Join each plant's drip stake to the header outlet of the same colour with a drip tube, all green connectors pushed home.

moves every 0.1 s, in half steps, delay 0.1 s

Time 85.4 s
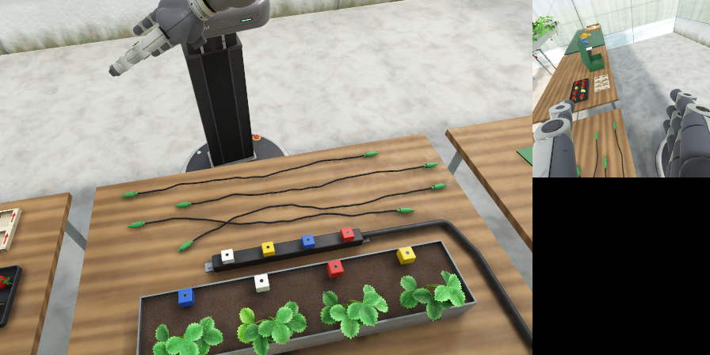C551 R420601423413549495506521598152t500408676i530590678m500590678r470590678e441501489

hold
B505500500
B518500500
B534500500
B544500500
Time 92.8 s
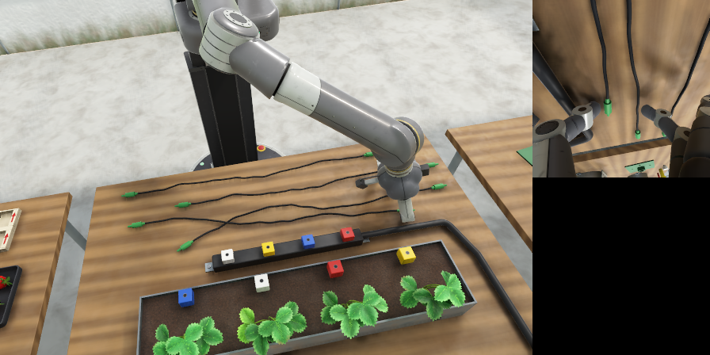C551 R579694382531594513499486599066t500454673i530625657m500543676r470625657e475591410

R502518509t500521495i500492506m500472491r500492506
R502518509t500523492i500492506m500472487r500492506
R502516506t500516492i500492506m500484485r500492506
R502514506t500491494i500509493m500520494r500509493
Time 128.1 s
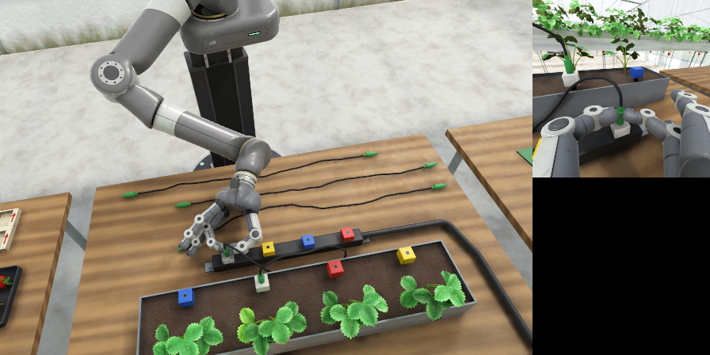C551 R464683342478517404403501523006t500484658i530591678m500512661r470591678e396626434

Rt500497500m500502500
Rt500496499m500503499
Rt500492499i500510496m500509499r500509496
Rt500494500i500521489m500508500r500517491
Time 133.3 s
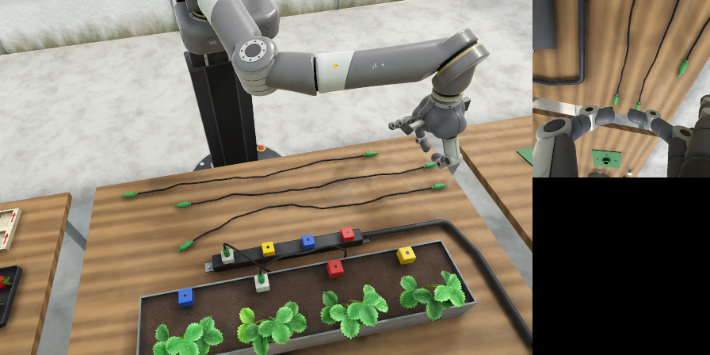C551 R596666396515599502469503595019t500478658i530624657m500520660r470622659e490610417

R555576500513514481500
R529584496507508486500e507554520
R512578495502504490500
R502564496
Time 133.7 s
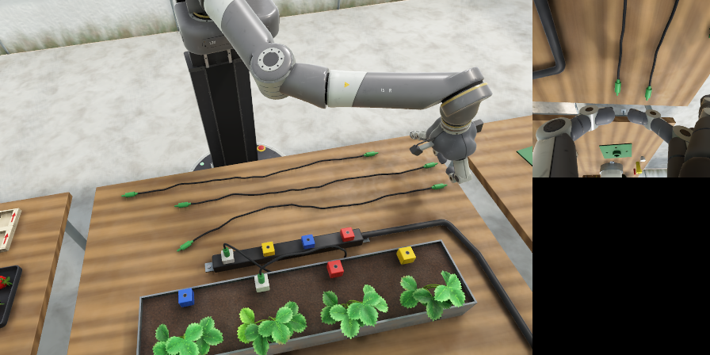C551 R609681397527596511480495598019t500478658i530624657m500520660r470622659e497619423

R497540497499502498500
hold
hold
hold
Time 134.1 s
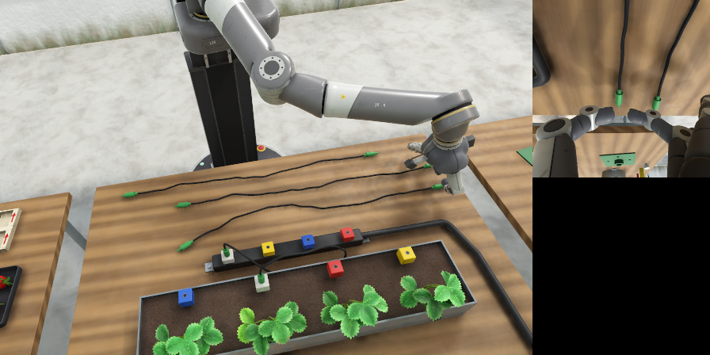C551 R610690397529595511481494598019t500478658i530624657m500520660r470622659e497623424

hold
R497518497
R495534497500502500500
R496538498
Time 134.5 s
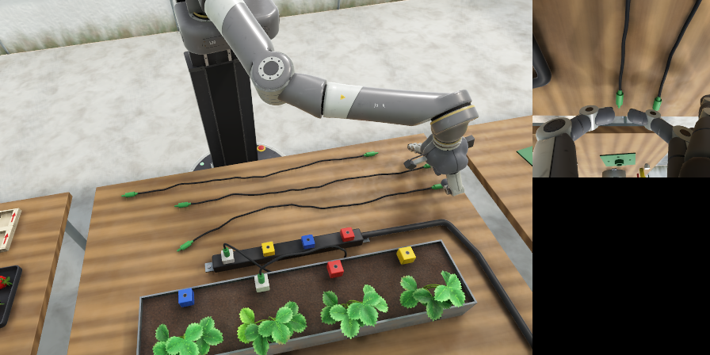C551 R609691397529595511481495598019t500478658i530624657m500520660r470622659e497624424

R497534500
R498528501
R500518500
R500508497
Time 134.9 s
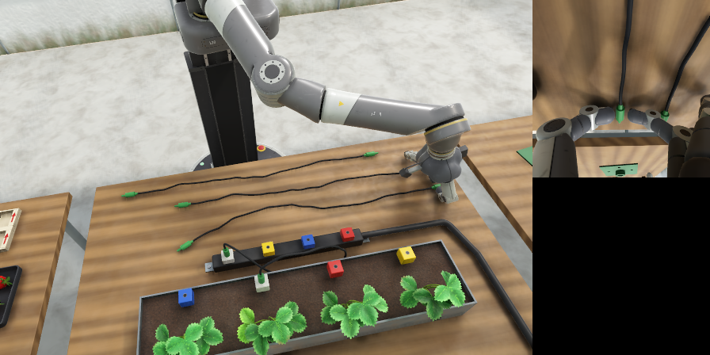C551 R609699397529595511482495598019t500478658i530624657m500520660r470622659e497627426

hold
hold
Rt500503501m500496500r500503498
Rt500504501m500495500
R498504501m500495500
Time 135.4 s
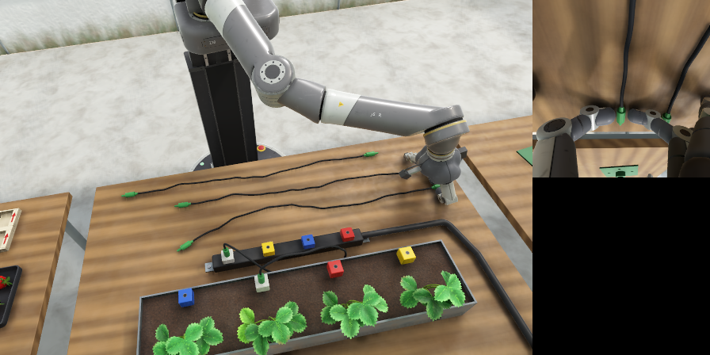C551 R609700396529595510482495598017t500479657i530624657m500519660r470623659e497627426

Rt500503501m500495500
Rt500500501m500495500
Rt500505497i500497502m500490494r500497502
Rt500512493i500493506m500479486r500493506
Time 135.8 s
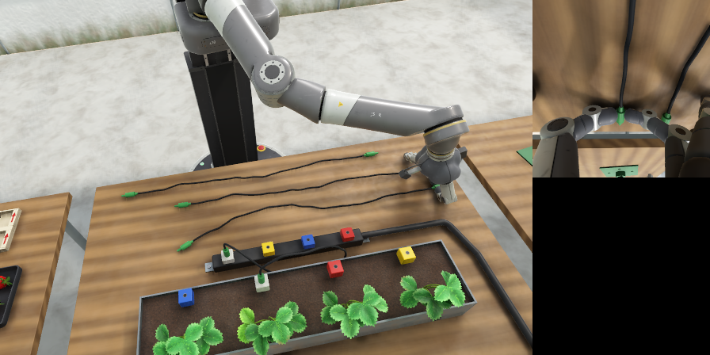C551 R609699396529595510482495598009t500482657i530624657m500514661r470624657e497627426

Rt500518489i500492506m500472479r500492506
R500502500i500492506r500492506
R499492498t500519489i500492506m500471480r500492506
R495480497i500492506r500492505
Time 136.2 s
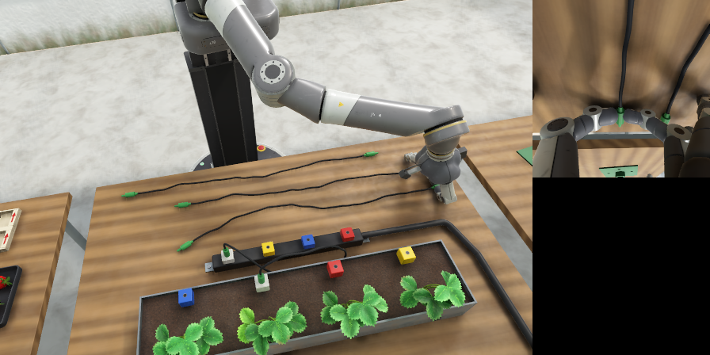C551 R609700397529595511482494598006t500483657i530621660m500512659r470616663e497627426

R492466497i500492506r500492505
R490458498499500498500t500515490i500492505m500474482r500492505
R492460499t500512493i500492505m500479487r500492505
R492468499t500509495i500492505m500484491r500492505
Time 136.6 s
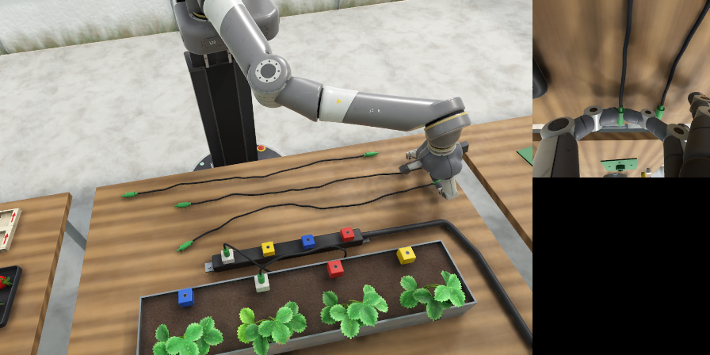C551 R607693396530595510482495598006t500484657i530611667m500513660r470607670e494624423

R494482500t500508495i500492505m500486492r500491504
Ri500492504r500491504
Ri500491504
Ri500493504r500498501
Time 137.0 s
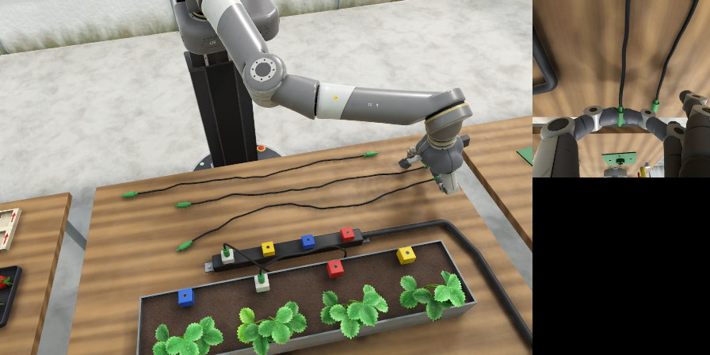C551 R606689396530595510482495598006t500484657i530601673m500513660r470596675e492623422

R500496500
R493478498497498503500
R483456496494496505500e492480488
R471440494489492512500e493466485
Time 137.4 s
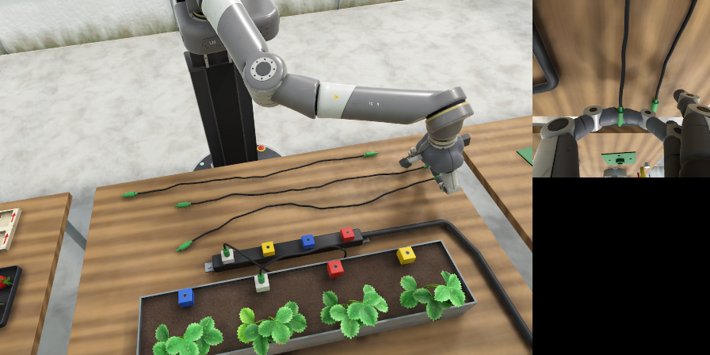C551 R606687396529595509482496598006t500484657i530595677m500513660r470594676e492622421

R465432493483488520500t500509495i500500499m500484491r500501500e498450486
R460432490478484524500t500511493m500481488e504444486
R456436488478484524500t500513492m500479486e501444486
R450440485478484524500t500515491m500476484e497446487
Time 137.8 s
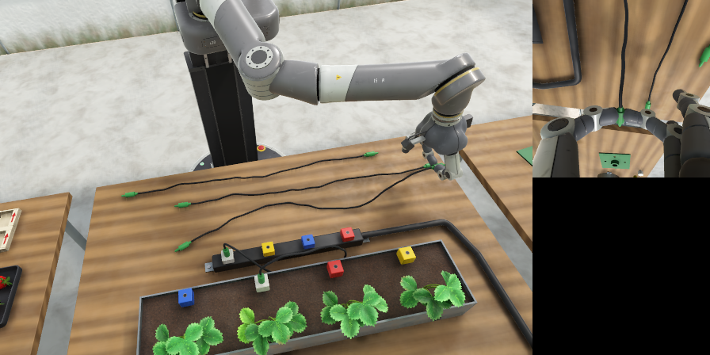C551 R598673394517599499473505596006t500484657i530594677m500513660r470595676e491612418

R449444483477484525500t500517489m500473481e494448490
R446448483477484525500t500519488m500471479e494450490
R442452481478484527500e489452491
R439454478478484527500e487448490
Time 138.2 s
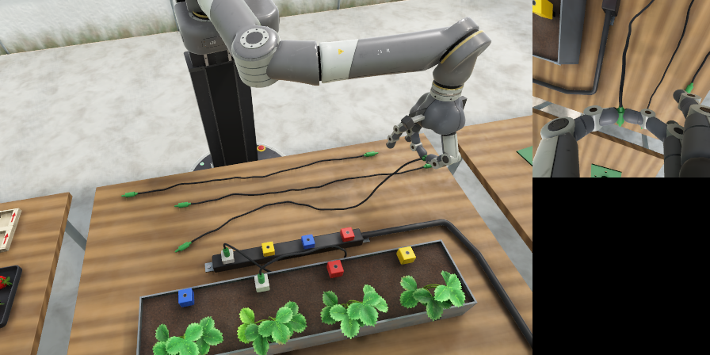C551 R587661390501598482460517590006t500484657i530594676m500513660r470595676e488602415

R439456478477484525500e481450490
R436460478477486525500e477458491
R435464477477486525500
R434466475477484525500
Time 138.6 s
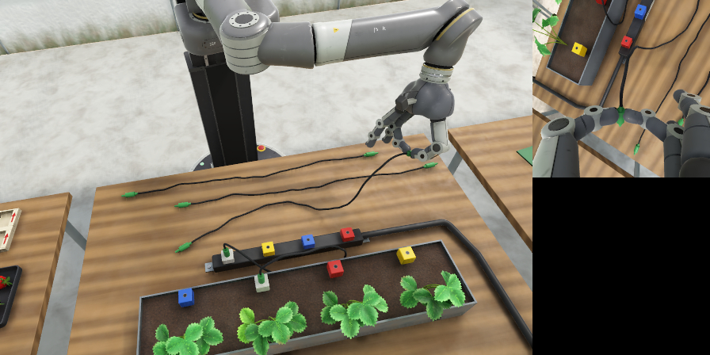C551 R573651385487593464446523581006t500484657i530594676m500513660r470595676e483592412

R434470475478484527500e468464493
R433474474480486525500e468474493
R431478472478486524500e462476493
R431480469477484525500e461474494
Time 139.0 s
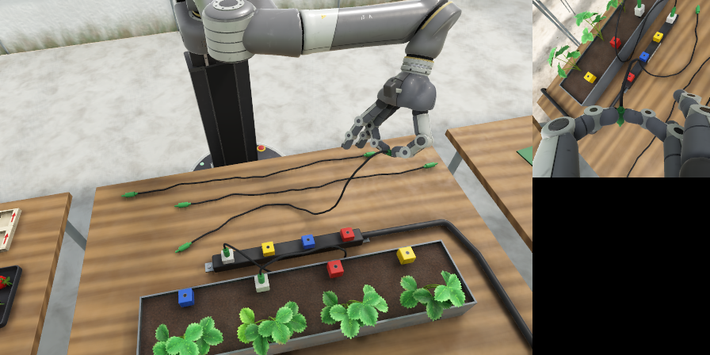C551 R558644379477582447432525569006t500484657i530594676m500513660r470595676e475584410

R430484471477484525500e461464497
R430490468477486525500t500517488m500472480r500499500e460456500
R429498466477486525500t500515490i500499501m500475483e459474498
R430506465477486522500t500512492i500496502m500479487r500495502e454502495
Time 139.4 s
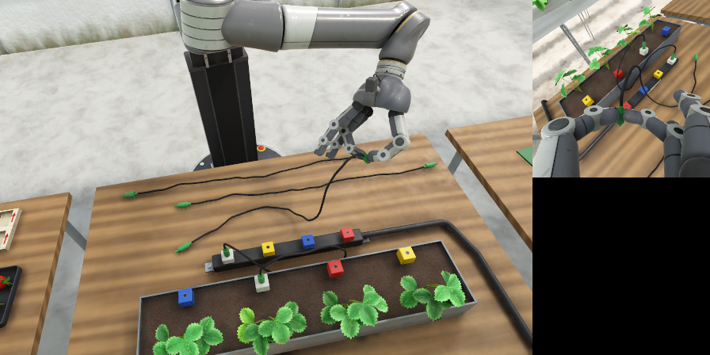C551 R542640372471566430420523555006t500484657i530594676m500513660r470594676e465577409

R432514464477484522500t500509494i500495502m500485491e451514495
R435524461477484525500i500498501m500484491r500498501e451526495
R441534461478486524500i500501500m500485491r500501500e456536495
R447548463477486522500t500510494i500503499m500483490r500503499e466538497
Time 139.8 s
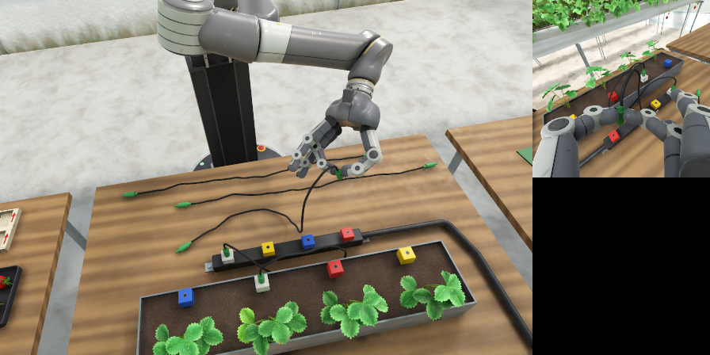C551 R527642363471547417410516541006t500484657i530590678m500513660r470591678e454580408

R456556467476484524500t500512492m500480487e477538498
R465568469477484522500t500514491i500502499m500477485r500502499
R472576471479484521500t500516490m500474483
R480586477486490515500t500518488m500472480
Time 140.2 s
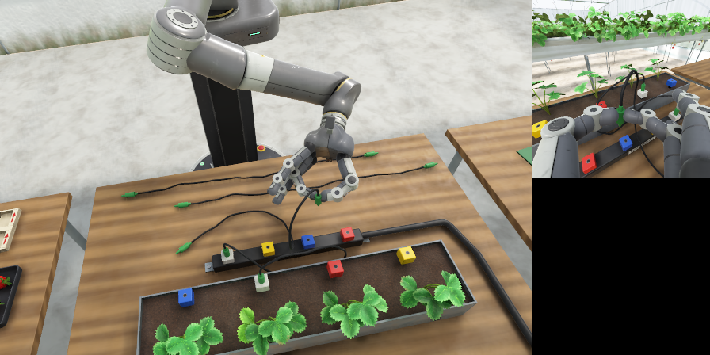C551 R517654355474526407404506528006t500484657i530593677m500513660r470593677e449588408

R487584482492494507500m500471479e514550501
R495568488
R498548494
R499526498
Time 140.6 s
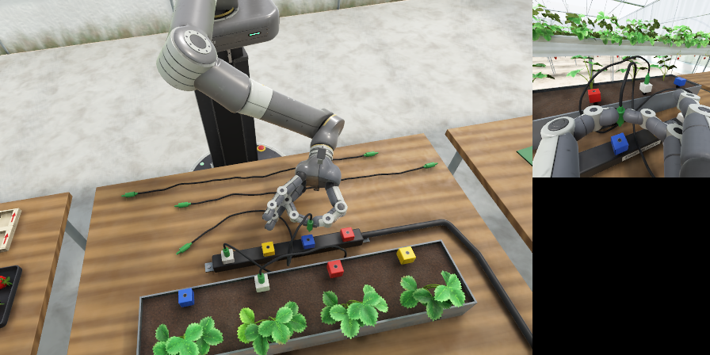C551 R514671351478517404403501522006t500484657i530594677m500513660r470594677e452598408

R501512502t500516490i500499500m500475483r500499501
R500504500t500513492i500495502m500479487r500494502
Rt500509494i500494502m500484491
Rt500508495i500498501m500486492r500498501
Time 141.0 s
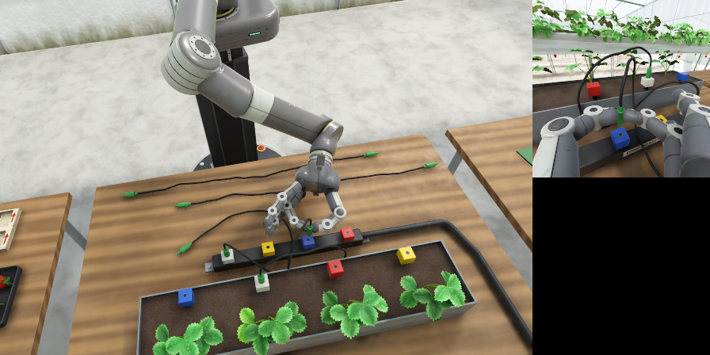C551 R514675350478517404403501522006t500484657i530592677m500513660r470593677e453600408

Ri500502499r500503499
hold
Ri500503499r500503499
hold
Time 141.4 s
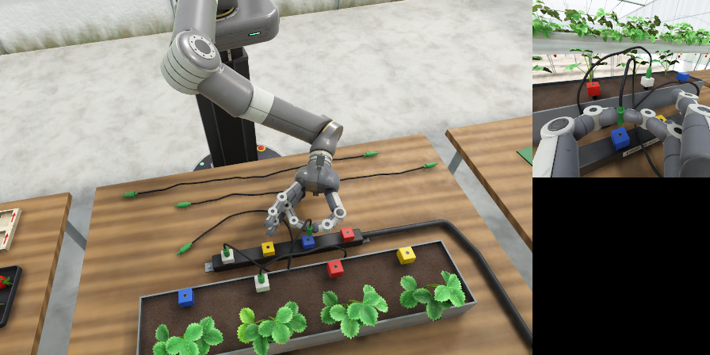C551 R514675350478518404402501522006t500484657i530591677m500513660r470592678e453600408

R500504503
R500510506
R498514504
R498516501i500501500r500501499
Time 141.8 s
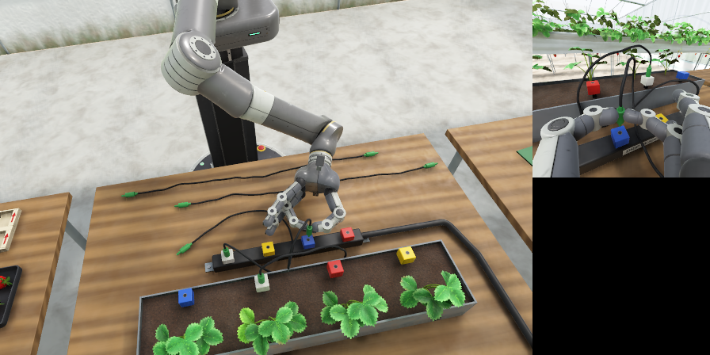C551 R514676351478518404403501522006t500484657i530593677m500513660r470594677e453601408

R500516500
R500514500
R500512500
R500512500
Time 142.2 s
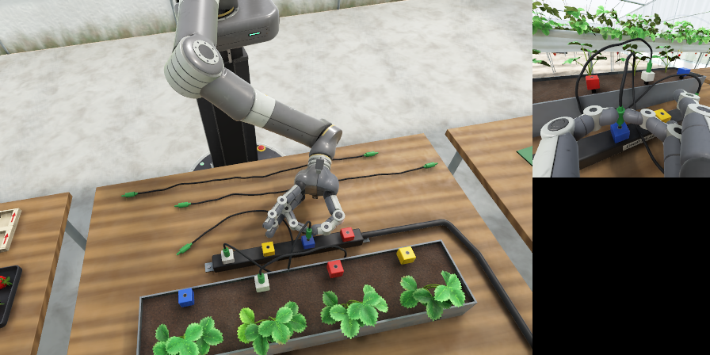C551 R514680351478518404403501522006t500484657i530594677m500513660r470594676e454603408

R500510500
R500510500
R500508500500500500500t500511493m500483490
Rt500512492m500480488
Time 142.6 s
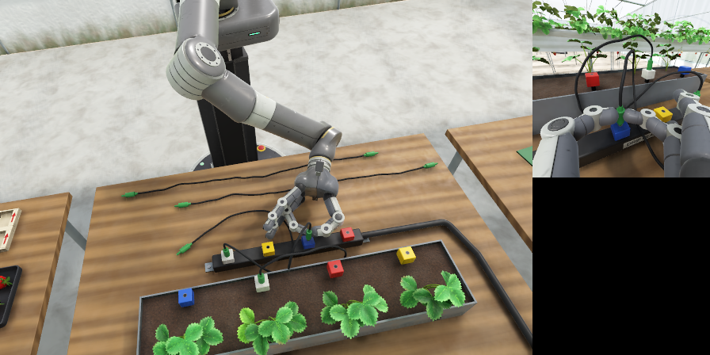C551 R514681351478517404402501522006t500484657i530594677m500513660r470595676e455605408

Rt500514491m500477485
R498506501t500516490m500475483
Rt500519488m500471479
hold
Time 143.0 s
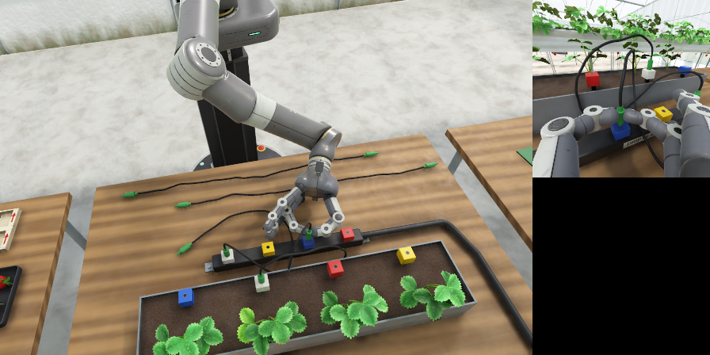C551 R514681351478517404402501522006t500484657i530594677m500513660r470595676e455605409

R499506498
hold
hold
R497510500
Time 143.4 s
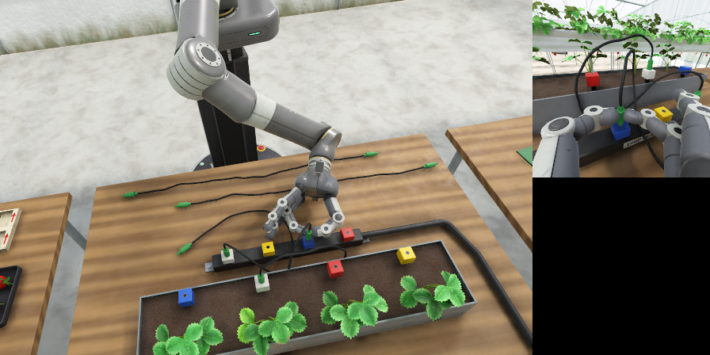C551 R514682351478517404402501522006t500484657i530594677m500513660r470595676e455605409

R497514500
R497518500
R497518500
R498520501
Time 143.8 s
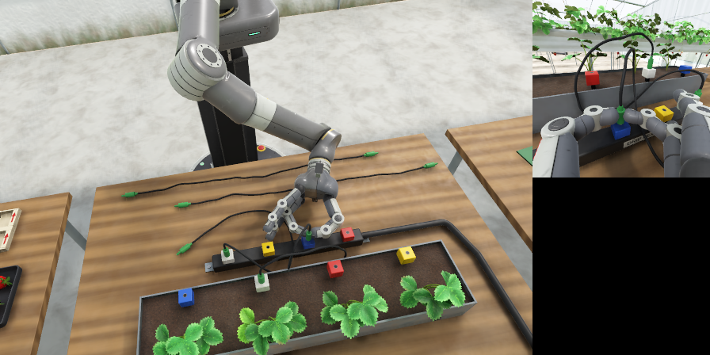C551 R514682351479516404402501522005t500484657i530594677m500513660r470595676e455605409

R498522501
R497526503
R497528503
hold
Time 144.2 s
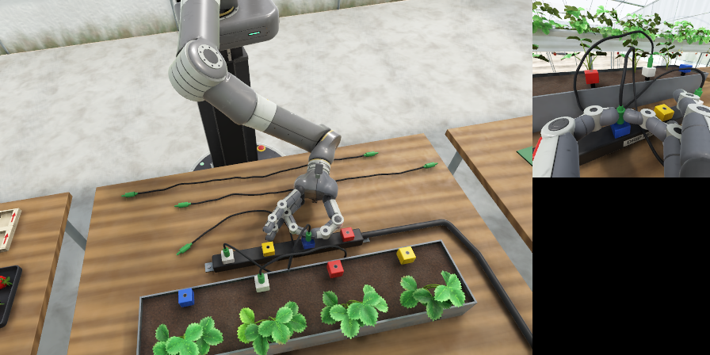C551 R514684351478516404402501522005t500484657i530594677m500513660r470595676e456606409

hold
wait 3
R498514504
R498508501
R498502501
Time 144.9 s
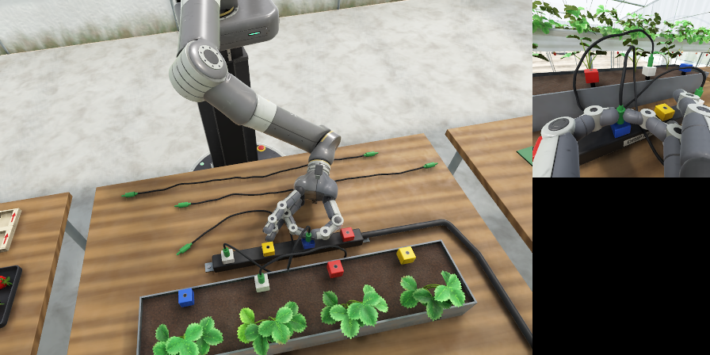C551 R514684351478517404402501522005t500484657i530594677m500513660r470595676e456606409

R500498500
R500496500
Rt500516489m500472480r500499501
Rt500513491i500498500m500477484r500498501
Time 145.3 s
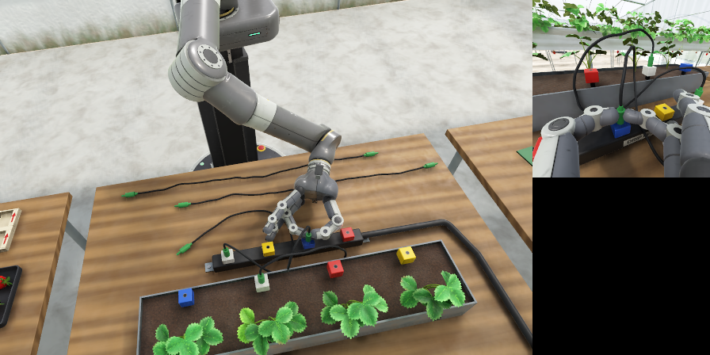C551 R514684350478518404402501522005t500484657i530594677m500513660r470595676e456606409

Rt500515490i500499500m500474482r500499501
Rt500512492m500479486
R500500503t500504498i500501500m500492496r500501500
R500502503t500499500i500501500m500501500
Rt500498500m500502500
Rt500497500m500503500
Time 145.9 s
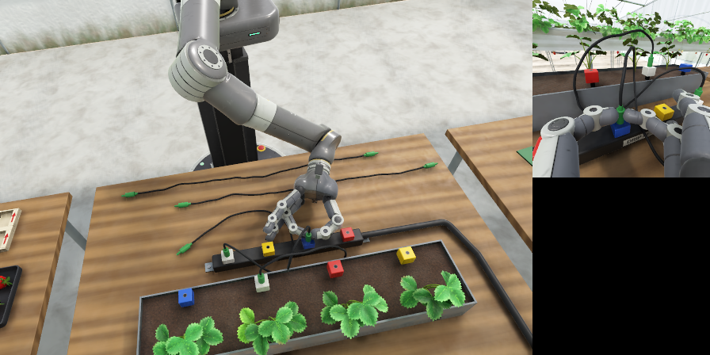C551 R514684351478517404402501522007t500483658i530594677m500513660r470595677e456606409

Rt500496500m500503500
Rt500492500i500515492m500508499r500514492
Rt500495500i500520488m500506500r500521487
Ri500521487m500504500r500522486
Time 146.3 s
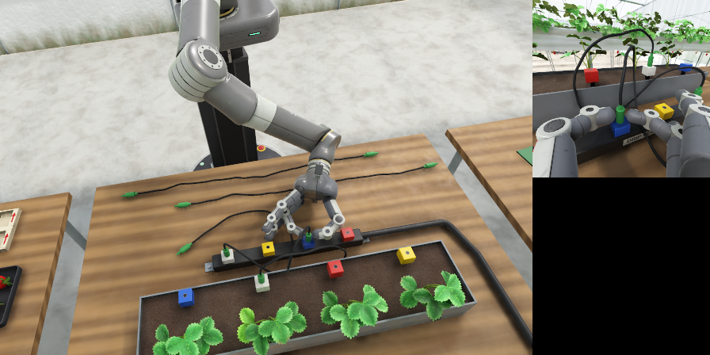C551 R514684351478517404402501522019t500477658i530602673m500519660r470602673e456606409

Ri500516489r500515489
R501500504i500511492r500510492
R506498519i500507494r500506495
R507492536r500504497
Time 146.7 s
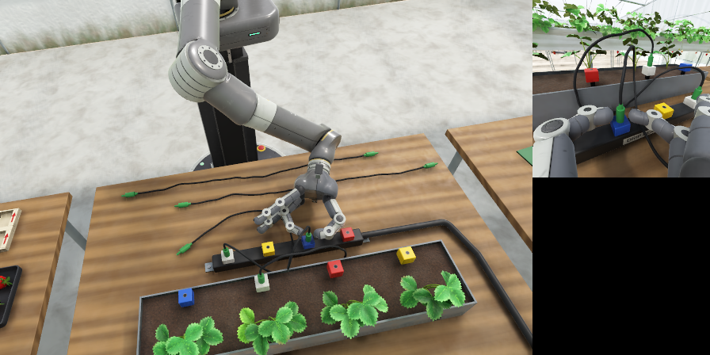C551 R514684352478517404402501522023t500476658i530622659m500522660r470621660e456606409

R512476551
R513460558503500500500t500501500i500504497r500501499
R512442553513502497500
R510428542525502495500i500502498
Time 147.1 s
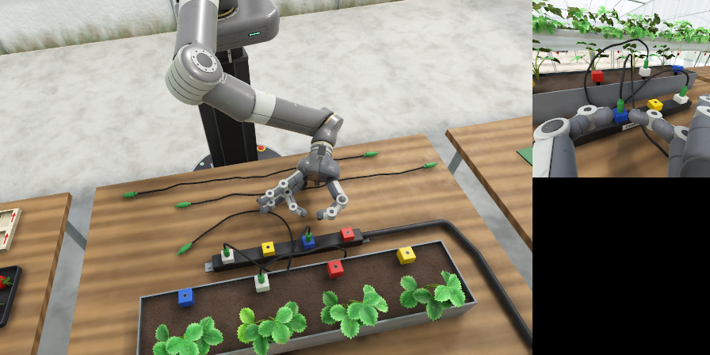C551 R516677363479520404402500522022t500476658i530623658m500522660r470624657e453608409

R506418529530500492500
R504416520530500492500e456436498
R503426513525500495500e464452502
R501444507519500497500e477460501
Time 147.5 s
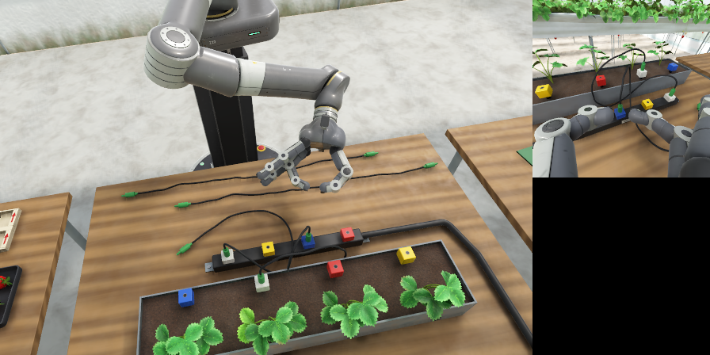C551 R518660370480541411402501522022t500476658i530624657m500522660r470625657e444596408

R501470502e490478501
hold
R500500500
hold
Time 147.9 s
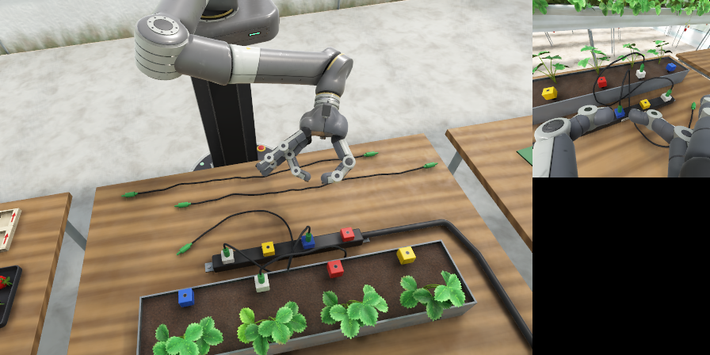C551 R518655370481547414402500522022t500476658i530624657m500522660r470625657e440591408

R500498503500500500500t500496500m500503500
R500488518501498502500
R497476537504494505500e503452500
R484468546509486511500e487432506
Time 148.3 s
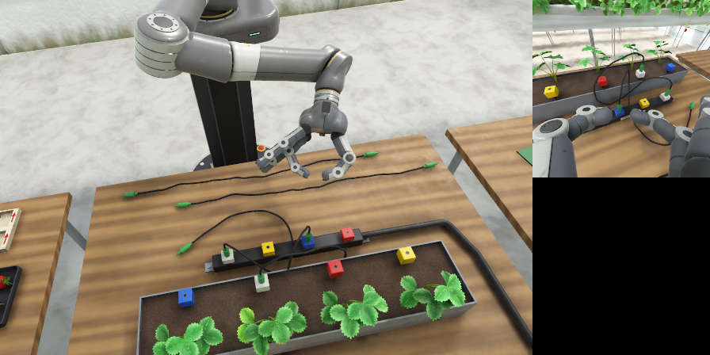C551 R518653373481547414402499521027t500474658i530624657m500524660r470625657e441589408

R470468542514480517500m500501500
R457472529517476520500
R449474517517474520500e403492525
R447476509517474520500e393504532
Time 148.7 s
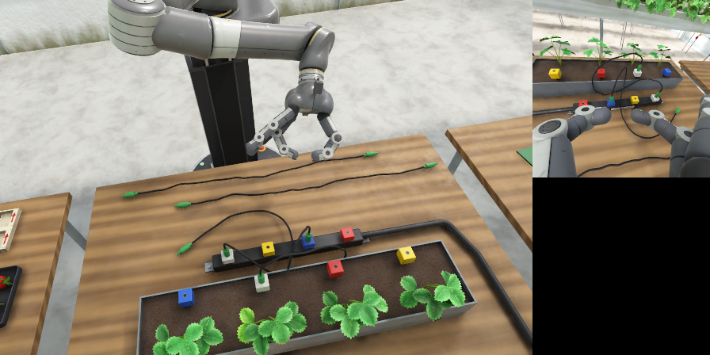C551 R511647381489554417401485504029t500473657i530624657m500525660r470625657e432578411

R444480503518476518500e394506539
R442484497516476518500e394504546
R441486493516474518500e401512553
R443486489517474520500e404512557
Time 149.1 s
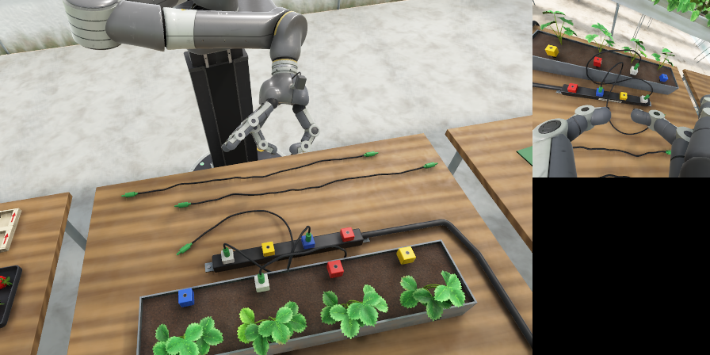C551 R499643382496563423406472482029t500472658i530624657m500525660r470625657e408579419

R443488486517474520500e418510558
R443492486517474520500e426508558
R444492484517474520500e436512555
R445492482516474518500
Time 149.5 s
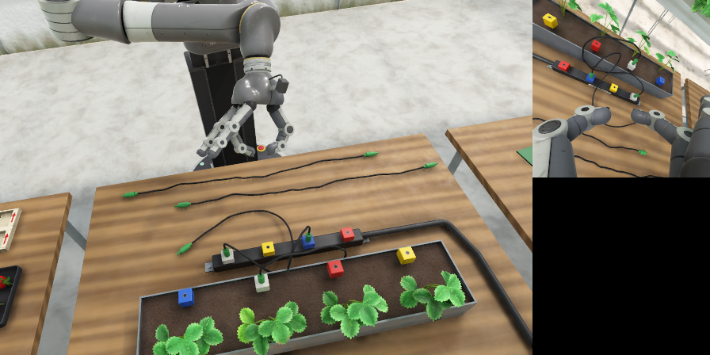C551 R486640379500573431417462460029t500472658i530624657m500525660r470625657e389581432

R445494479516474518500
R446496478517474520500e463506540
R445496476517474520500e469510535
R447498475517474520500e478504527
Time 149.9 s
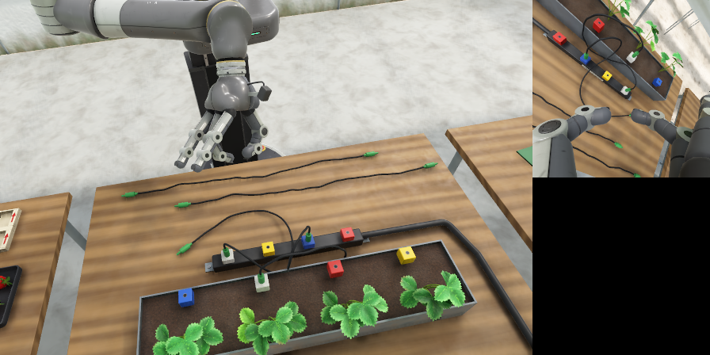C551 R474639374502581442433458439029t500472658i530624657m500525660r470625657e379583442

R447500475515474521500e483502520
R448502473515474521500e490500513
R448506473517474520500e492502509
R448506473517474520500e495502504
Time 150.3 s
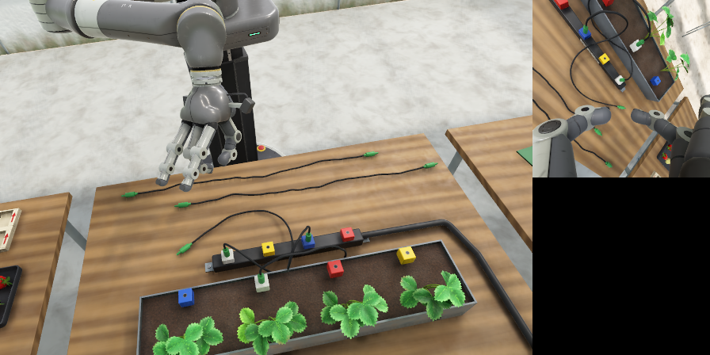C551 R462640369500588453454458422029t500472658i530624657m500525660r470625657e375584447

R450508472516474518500e502498499
R452514472517474520500e505502493
R454516474515476521500e510504487
R455520473515476521500
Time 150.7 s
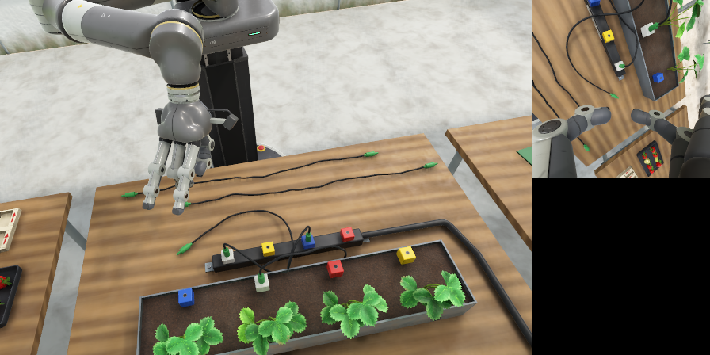C551 R451642363495593464477464410029t500472658i530624657m500525660r470625657e375585447

R458528476516474518500
R462536477516474518500
R465538477515476521500e519514479
R472544482515474521500e522522473
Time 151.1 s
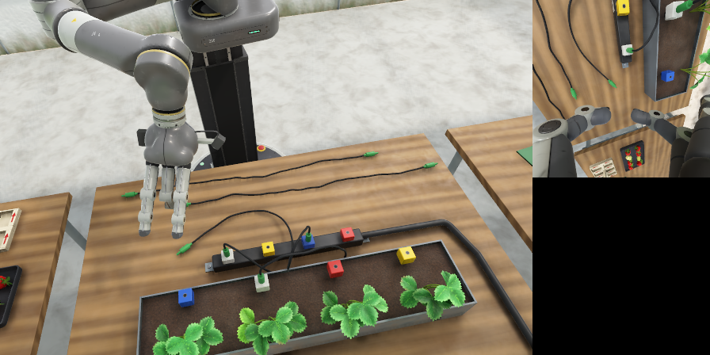C551 R441649358488596474501474403029t500472658i530624657m500525660r470625657e377586444

R478548487515474521500
R482552489514476520500
R488562492514476520500e523530475
R491576492510480515500e521544479
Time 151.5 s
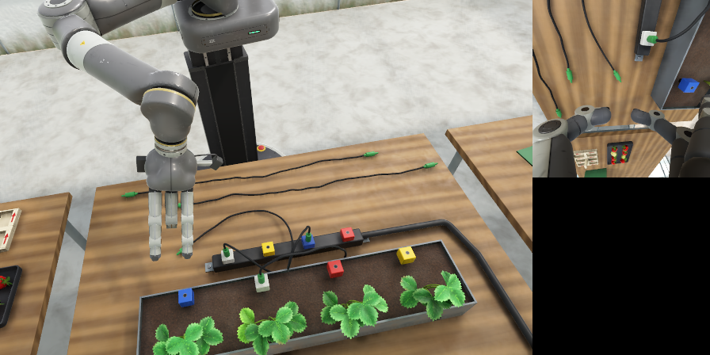C551 R436661355477596482523488403029t500472658i530624657m500525660r470625657e382590438

R492592494508488509500e515560490
R495592497504494505500e511564498
R498590501e507562505
R501574502e507546502
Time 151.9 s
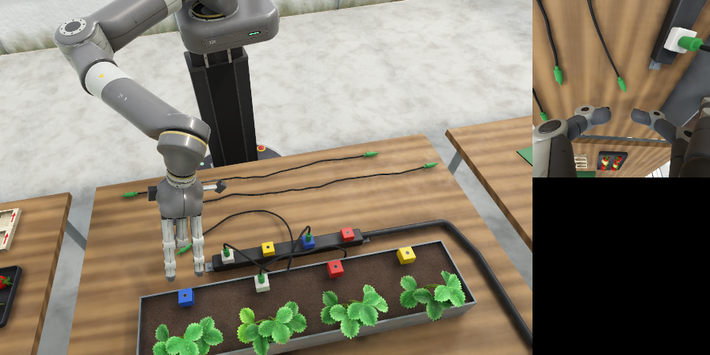C551 R435680354472595486532495405029t500472658i530624657m500525660r470625657e386602435

R501552502e504536505
R500526500
R500508500
hold
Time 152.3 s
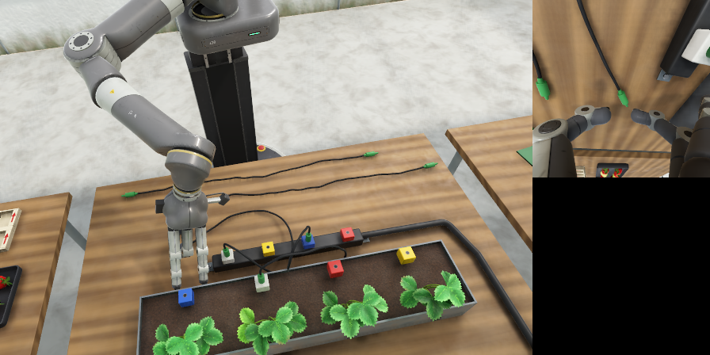C551 R435690354472595486532495405029t500472658i530624657m500525660r470625657e387610436

hold
R504516499
R510534499
R510538499
R506534500e508526501
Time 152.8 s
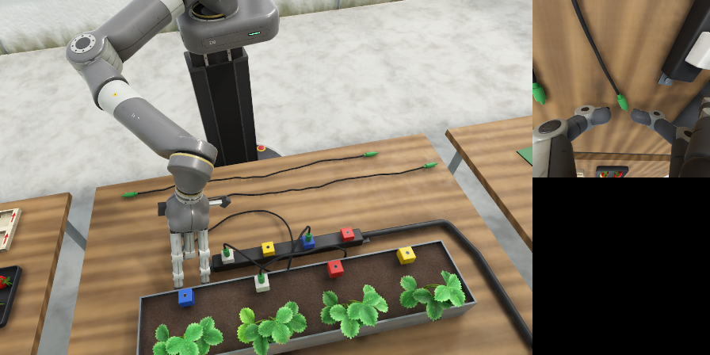C551 R436694354472595485532495405029t500472658i530624657m500525660r470625657e388612435

R501526502
R500518500
R500510500
hold
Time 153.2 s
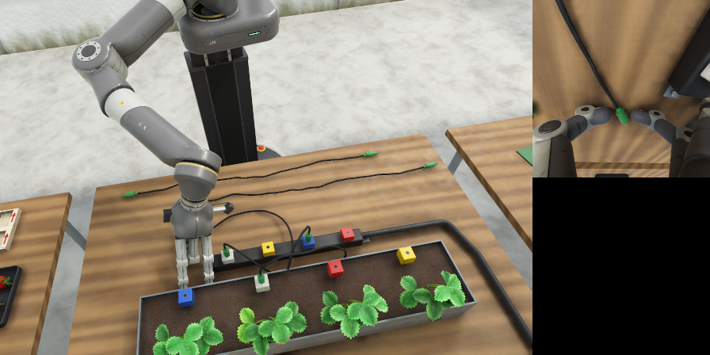C551 R436699354472595485532495405029t500473657i530624657m500525660r470625657e390616435

Rt500500502
Rt500504502m500495500
hold
Rt500504501m500495500
Rt500503501m500495500
